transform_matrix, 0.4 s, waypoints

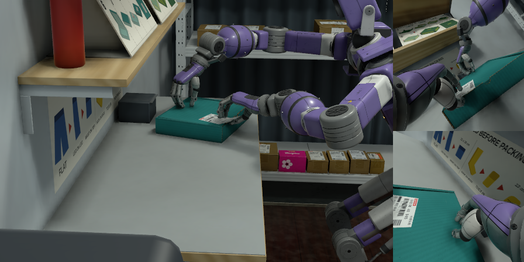R 683 -57 70, -2 5 -100, 87 50 1, 20, tips 15 29 124, 21 64 125, 4 64 125, -13 65 121. L 537 78 66, 56 -29 -77, -68 36 -63, 18, tips 15 -31 123, 21 -62 125, 4 -66 125, -12 -66 122. Base. Camera 514 1906 655, 6 -94 -33, -100 -7 1
right matrix: -0.498 0.867 -0.017 0.683 0.865 0.498 0.053 -0.057 0.054 0.012 -0.998 0.070; gripper: 0.020; thumb: 0.015 0.029 0.124; index: 0.021 0.064 0.125; middle: 0.004 0.064 0.125; ring: -0.013 0.065 0.121
left matrix: -0.464 -0.685 0.562 0.537 -0.886 0.358 -0.295 0.078 0.000 -0.635 -0.773 0.066; gripper: 0.018; thumb: 0.015 -0.031 0.123; index: 0.021 -0.062 0.125; middle: 0.004 -0.066 0.125; ring: -0.012 -0.066 0.122
base: 0.000 0.000 0.000

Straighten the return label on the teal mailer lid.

right matrix: -0.504 0.864 -0.020 0.683 0.862 0.504 0.054 -0.058 0.056 0.010 -0.998 0.064; gripper: 0.023; thumb: 0.014 0.028 0.125; middle: 0.004 0.072 0.129; ring: -0.013 0.065 0.122
left matrix: -0.491 -0.629 0.602 0.535 -0.871 0.358 -0.337 0.079 -0.003 -0.690 -0.724 0.067; gripper: 0.015; thumb: 0.015 -0.032 0.124; index: 0.021 -0.063 0.125; middle: 0.004 -0.064 0.125; ring: -0.012 -0.065 0.122
